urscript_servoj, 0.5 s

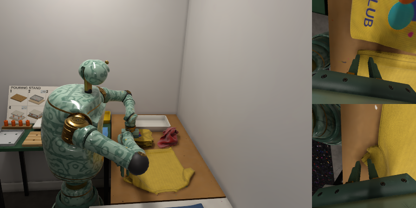R joints 85 27 -105 133 -145 101 -40, 288 -81 46, 0 0 -100, 89 46 0, 21. L joints 74 59 -95 142 93 -101 31, 295 212 47, 0 -1 -100, 99 10 0, 25. Torso joints 298. Base. Camera 357 -1231 878, 6 94 -34, 100 -4 7
servoj([1.4757, 0.4696, -1.8312, 2.3225, -2.5389, 1.7646, -0.6911]) # right
rq_move(207) # right
servoj([1.2911, 1.0376, -1.6503, 2.4751, 1.6215, -1.7578, 0.5467]) # left
rq_move(196) # left
set_torso([0.298])
set_base([0.000, 0.000, 0.0000])

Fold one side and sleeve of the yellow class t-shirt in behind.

servoj([1.4555, 0.4692, -1.8462, 2.3475, -2.6212, 1.7873, -0.5819]) # right
servoj([1.2683, 1.0316, -1.6578, 2.4661, 1.5880, -1.7471, 0.5453]) # left
set_base([0.000, 0.000, 0.0003])
